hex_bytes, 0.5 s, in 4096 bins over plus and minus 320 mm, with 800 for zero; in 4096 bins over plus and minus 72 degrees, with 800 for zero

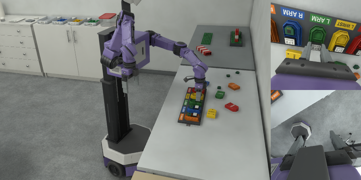R -58 709 1327, 0 100 0, -55 0 -84, 94. L 371 935 1556, 0 100 0, 30 0 95, 33. Base. Camera 1778, -2 48 88, 100 5 0

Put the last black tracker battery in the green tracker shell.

8008008008008008000007FC808862800800800C1B800800800
